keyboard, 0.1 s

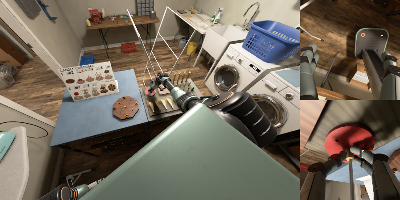R 8 740 633, -38 90 22, -51 0 -86, 7, tips 0 -14 145, 12 9 146, -12 11 146. L -309 673 -91, -4 100 -2, 81 4 59, 126, tips 0 75 145, 12 -74 147, -12 -74 147. Base. Camera 1597, 0 82 57, 100 0 0

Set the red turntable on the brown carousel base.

R> a1 r4 x7
